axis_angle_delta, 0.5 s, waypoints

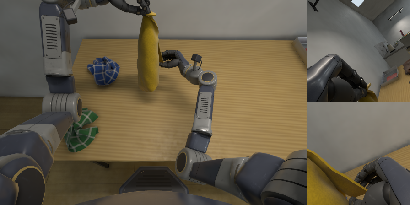R 601 -27 984, 20 94 -28, 98 -20 5, 24, tips 15 27 124, 21 66 125, 4 66 125, -12 67 122, -28 69 109. L 556 26 1230, 14 -73 -67, -12 65 -75, 0, tips 15 -39 125, 22 -50 126, 5 -49 126, -13 -47 122, -28 -49 109. Base. Head 0 60. Camera 101 1 1479, 49 0 -87, 0 -100 0

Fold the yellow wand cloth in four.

right position: 0.0 -0.1 0.0; rotation: 0.01 0.18 -0.98 0.1; gripper: 1.5; thumb: 0.0 0.5 0.0; index: 0.0 -0.4 0.0; middle: 0.0 -0.5 0.0; ring: 0.0 -0.5 0.0; little: 0.0 -0.5 0.0
left position: 0.0 0.0 0.0; thumb: 0.6 -4.0 -2.2; index: -0.5 2.4 -1.2; middle: 0.0 1.3 -0.7; ring: 0.0 -0.1 0.0; little: 0.0 0.0 0.0
base: 0.0 0.0 0.0
head: -0.1 0.0
